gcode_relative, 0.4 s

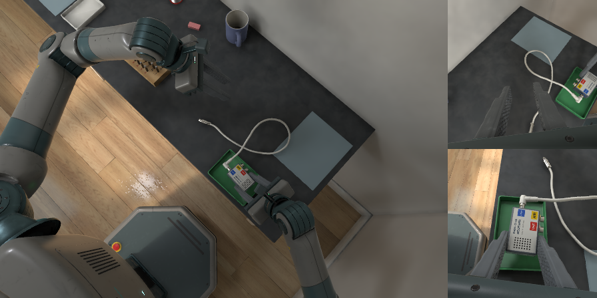R 496 -57 64, 4 58 -82, 100 -7 0, 49. L 619 151 248, 37 -45 -81, -71 -70 6, 38. Camera 371 -88 1015, 16 16 -97, 69 -72 0

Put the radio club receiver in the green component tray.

T1 G91 G1 X0.0 Y0.3 Z-0.6 A0.0 B0.0 C0.0 S38.0
